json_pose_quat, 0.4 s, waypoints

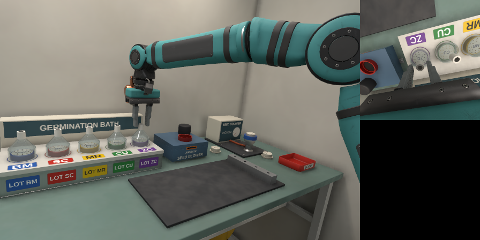R 851 216 150, 0 0 -100, 4 100 0, 34. Base. Camera 138 582 354, 78 -59 -22, -58 -81 9
{"arm": {"position": [0.851, 0.216, 0.150], "rotation": [0.001, 0.022, 1.000, 0.000], "gripper": 0.034}, "base": [0.000, 0.000, 0.000]}

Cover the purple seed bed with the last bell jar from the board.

{"arm": {"position": [0.796, 0.219, 0.222], "gripper": 0.073}}
